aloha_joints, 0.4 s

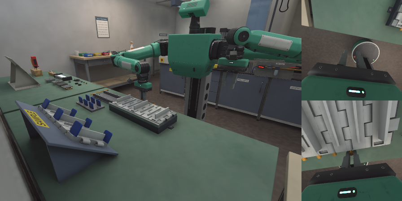R joints 77 31 -87 109 -102 90 -102, 513 -77 44, 0 0 -100, 0 -100 0, 11. L joints 94 80 -80 128 -81 100 50, 417 379 209, 0 -1 -100, 1 -100 1, 26. Torso joints 601. Base. Camera 1154 556 409, -69 -61 -38, -66 75 0
[1.635, 1.394, -1.394, 2.234, -1.413, 1.746, 0.866, 0.24, 1.338, 0.534, -1.527, 1.904, -1.785, 1.563, -1.775, 0.10, 0.601, 0.000, 0.000, 0.000]

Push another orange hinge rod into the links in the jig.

[1.634, 1.393, -1.394, 2.232, -1.413, 1.746, 0.865, 0.24, 1.340, 0.528, -1.526, 1.882, -1.787, 1.560, -1.791, 0.00, 0.601, 0.000, 0.000, 0.000]
